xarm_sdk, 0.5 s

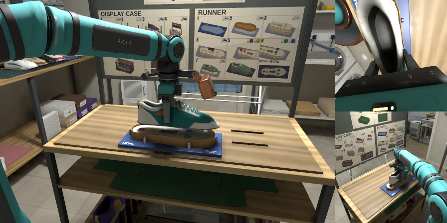R 393 -386 111, 0 -1 -100, 95 -31 0, 59. Camera -354 -292 423, 92 -11 -37, -12 -99 -1
arm.set_servo_cartesian([392.5, -385.5, 111.0, 180.0, 0.4, 71.8])
arm.set_gripper_position(458)

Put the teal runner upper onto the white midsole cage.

arm.set_servo_cartesian([396.1, -369.4, 99.8, 179.8, -0.1, 70.8])
arm.set_gripper_position(410)
